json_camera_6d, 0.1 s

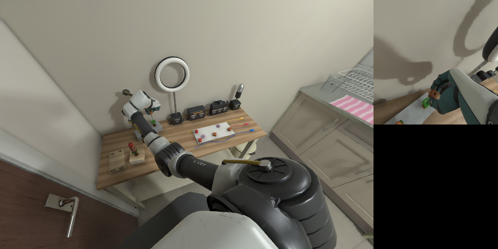R -230 -82 791, -24 56 79, 40 -68 61, 16, tips 16 30 124, 24 62 125, 6 61 125, -10 43 55, -22 42 51. Base. Head -36 47. Camera 697, 0 -68 -74
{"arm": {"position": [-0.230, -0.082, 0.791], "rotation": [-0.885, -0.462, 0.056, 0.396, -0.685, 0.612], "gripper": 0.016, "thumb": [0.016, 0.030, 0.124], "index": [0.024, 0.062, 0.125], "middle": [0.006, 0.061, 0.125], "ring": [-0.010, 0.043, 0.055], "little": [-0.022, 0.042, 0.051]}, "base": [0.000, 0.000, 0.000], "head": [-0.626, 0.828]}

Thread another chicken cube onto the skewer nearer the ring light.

{"arm": {"position": [-0.229, -0.065, 0.808], "rotation": [-0.886, -0.459, 0.064, 0.397, -0.680, 0.617], "gripper": 0.002, "thumb": [0.017, 0.054, 0.116], "index": [0.022, 0.052, 0.122], "middle": [0.006, 0.049, 0.119], "ring": [-0.010, 0.043, 0.055], "little": [-0.021, 0.041, 0.051]}, "base": [0.000, 0.000, 0.000], "head": [-0.625, 0.828]}
